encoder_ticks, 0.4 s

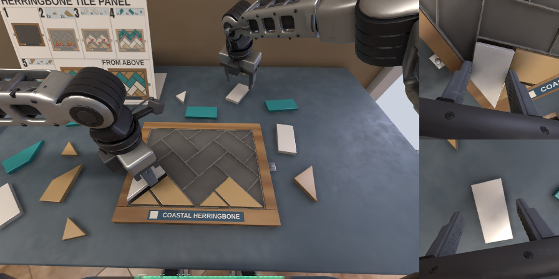R joints 100 3 -126 49 -77 66 77, 632 -104 52, 27 -18 -95, -55 -84 0, 71. L joints 85 49 -94 136 82 -87 -139, 295 145 48, 1 0 -100, -72 -69 0, 47. Torso joints 360. Base. Head 0 53. Camera 114 0 405, 61 0 -80, 0 -100 0
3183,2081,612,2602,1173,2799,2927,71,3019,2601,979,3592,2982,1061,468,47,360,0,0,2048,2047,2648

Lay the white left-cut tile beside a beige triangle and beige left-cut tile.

3140,2086,640,2597,1122,2791,2942,71,3000,2597,965,3587,2954,1072,470,37,360,0,0,2048,2047,2647
